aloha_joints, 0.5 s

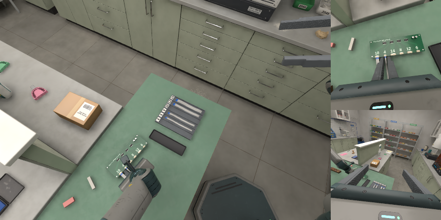R joints 51 11 -30 142 -131 88 23, 501 76 491, 47 84 -29, 88 -48 2, 128. L joints 14 90 -66 121 19 -49 -74, 376 598 22, 38 27 -89, 59 -81 0, 13. Torso joints 863. Camera 217 501 816, 45 -15 -88, -27 -96 3
[0.236, 1.578, -1.148, 2.109, 0.329, -0.847, -1.286, 0.10, 0.887, 0.192, -0.529, 2.471, -2.278, 1.533, 0.399, 1.00, 0.863]

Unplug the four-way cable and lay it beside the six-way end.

[0.231, 1.583, -1.152, 2.121, 0.317, -0.847, -1.279, 0.00, 0.887, 0.192, -0.529, 2.472, -2.277, 1.533, 0.399, 1.00, 0.863]
